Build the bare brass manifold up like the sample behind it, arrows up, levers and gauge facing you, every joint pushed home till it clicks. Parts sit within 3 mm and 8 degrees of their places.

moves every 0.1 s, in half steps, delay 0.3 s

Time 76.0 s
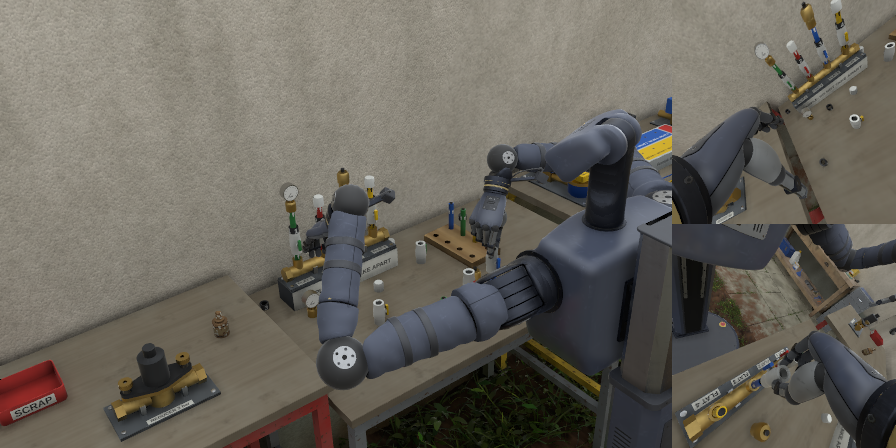C531 R576752629500600497457497410011t515529624i515565625m507545562r490543556l478542551e659715670 L481723584500600500554500416096t515512623i521394624m504394625r487393622l472396602e485721498

R500516500
R500510500
hold
R500504500
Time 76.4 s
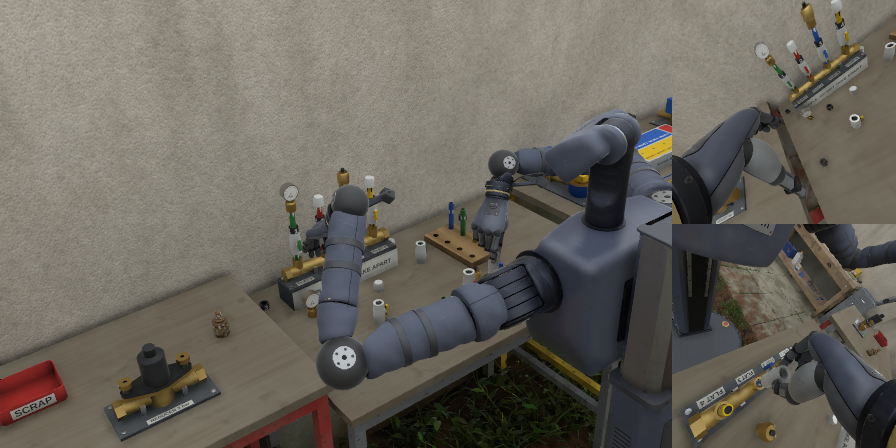C531 R576756629500600497458497409011t515529624i515565625m507545562r490543556l478542551e660717670 L481723584500600500554500416096t515512623i521394624m504394625r487393622l472396602e485721498

hold
Rt501514496i502486495
R502512501t501517495i502483494
R502520501
R501520502t502518495i503484495
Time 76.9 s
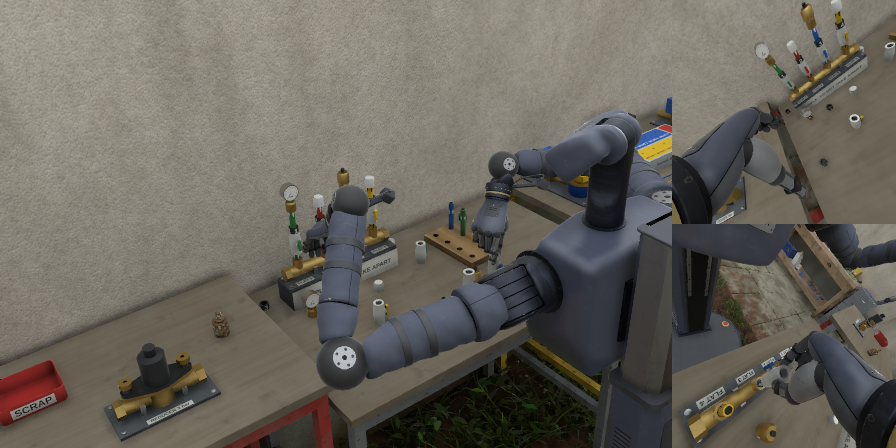C531 R576756629499600497458497409011t515529624i515565625m507545562r490543556l478542551e660718670 L481723584500600500554500416096t515512623i521394624m504394625r487393622l472396602e485721498

R499512502t501514496i502488496
R499502502t501504499i501496499
R500494500t500499500i500501500
Rt500497500i500502500
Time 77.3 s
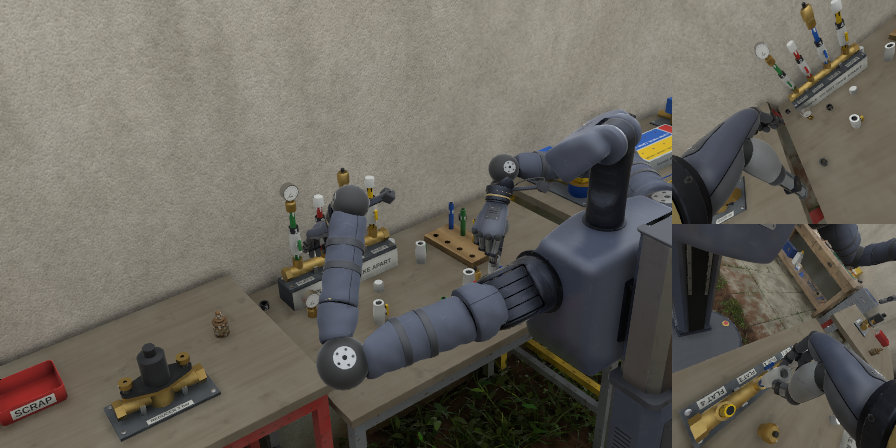C531 R577758629499600497458497409011t515529624i515564625m507545562r490543556l478542551e660719670 L481723584500600500554500416096t515512623i521394624m504394625r487393622l472396602e485721498

R500494500t500497500i500503500
R498478499504500499500t500496500i500503500
R494462498506500500500t500495500i500504500m500499505r500498504l500498504e491472502
R497472497504500499500i500504500m500499506l500499503e493474502 L500500500e502496494
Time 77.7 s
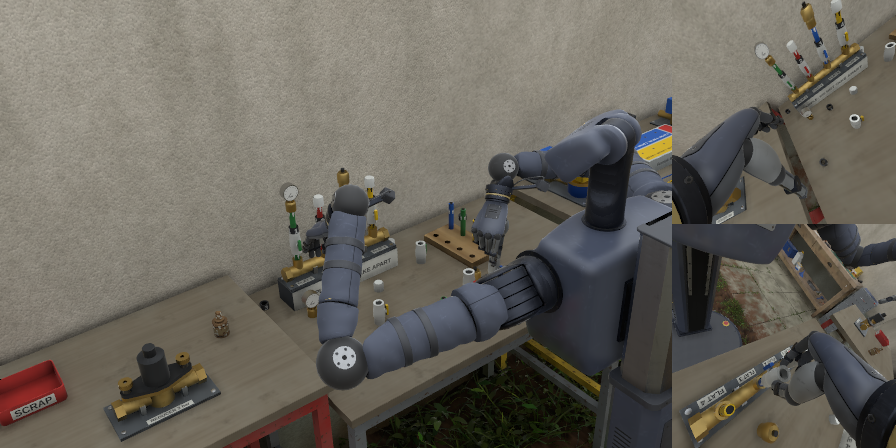C531 R576757629500600497458497409014t515526624i515567625m507545562r490543556l478542551e660718670 L481723584500600500554500416096t515512623i521394624m504394625r487393622l472396602e485721498

Rt500498500m500500506r500498507l501498506
R500500500m499500506r500500504l501499503
R499498502t500505500i500497500m499500506r500499506l501499506
Rt500511500i500490500
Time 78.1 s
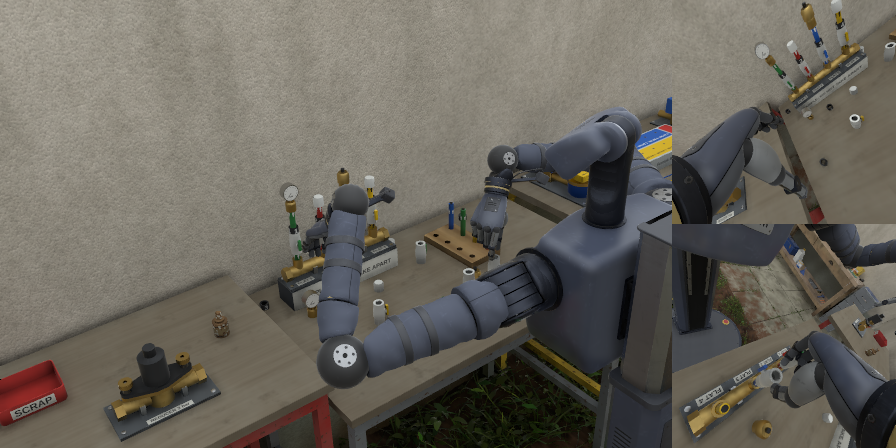C531 R576752629500600500458500409021t515522624i515571625m507544567r490541559l478540553e658714670 L481723584500600500554500416096t515512623i521394624m504394625r487393622l472396602e485720498

Rm500500503l500500503
Rt500502500i500499500m500500501
Rt501507498i501494498m500500499r500500499l500500498
Rt500499500i499500500m500500501r500500501l501500500
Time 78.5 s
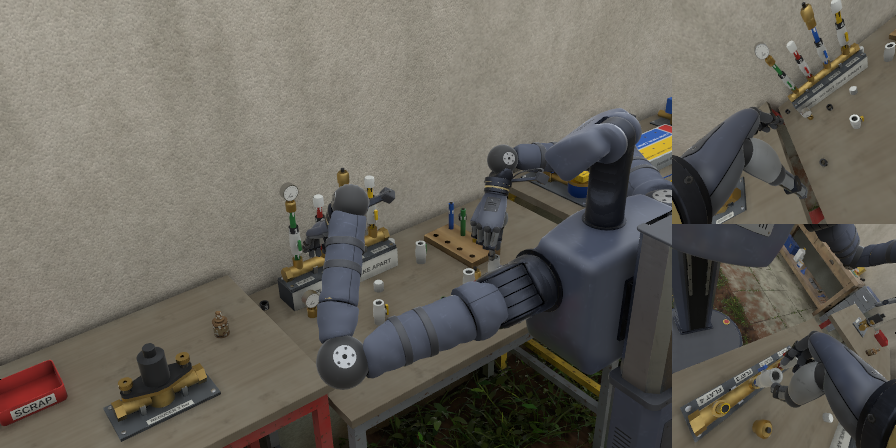C531 R576752629500600500458500409012t515528624i515567625m506544573r490540566l479539560e658714670 L481723584500600500554500416096t515512623i521394624m504394625r487393622l472396602e485720498

Rt501506499i501493499m500500499r500500499l500500499
Rt501510497i501489497m500500497r500500497l500500498
Rt502516495i503484495m500500497r500500497l500500497
Rt499497501i499504501m500500501r500500501l500500501
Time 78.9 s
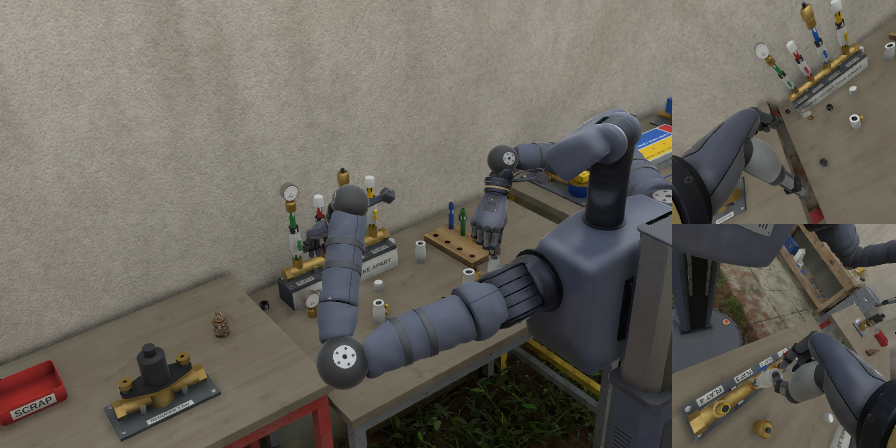C531 R576752629500600500458500409005t515533624i516562624m506544574r490540566l479539559e658714670 L481723584500600500554500416096t515512623i521394624m504394625r487393622l472396602e485720498

Rt499499501i499502501m500500501r500500501l500500501
Rt499492503i498508503m500500503r500500503l500500502
R500502500t500501500i500499500m500500501r500500501
R500510500t500496502i500504502
